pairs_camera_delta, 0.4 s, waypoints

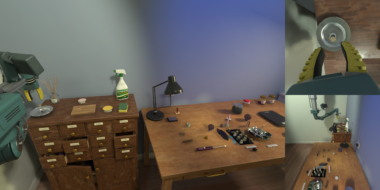R -750 28 1050, -4 85 52, 93 -16 33, 48. Base. Camera 778, 0 -90 -43

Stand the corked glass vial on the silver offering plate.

done
